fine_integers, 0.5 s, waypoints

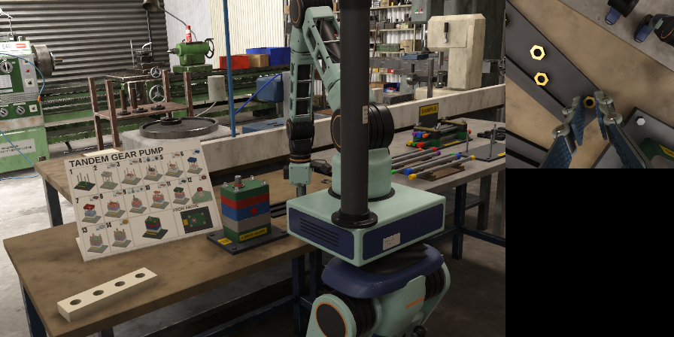R 382 -115 34, 0 0 -100, -70 71 0, 16. Base. Camera -723 800 608, 80 -54 -27, -57 -82 -5
38196,-11537,3409,11888,-29053,3,1643,0,0,0

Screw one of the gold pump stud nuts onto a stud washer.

39708,-8663,13106,18523,-25374,-25,1274,9,14,0
